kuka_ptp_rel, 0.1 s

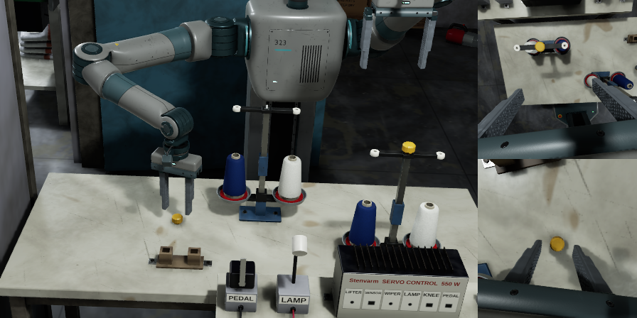R joints 92 64 -104 114 -94 79 -105, 528 -380 54, 1 0 -100, -43 -90 -1, 58. L joints 130 11 -102 48 -58 114 -141, 657 122 538, 0 0 -100, 0 -100 0, 128. Torso joints 583. Base. Camera 2170 -398 1169, -86 10 -50, 9 100 4

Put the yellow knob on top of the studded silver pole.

R: PTP_REL {A1 -0.91, A2 -0.29, A3 -0.55, A4 -0.37, A5 -0.87, A6 -1.12, A7 0.13}
L: PTP_REL {A1 -0.08, A2 0.25, A3 0.01, A4 0.60, A5 0.03, A6 -0.28, A7 0.29}
SET_torso({t1 2.1})
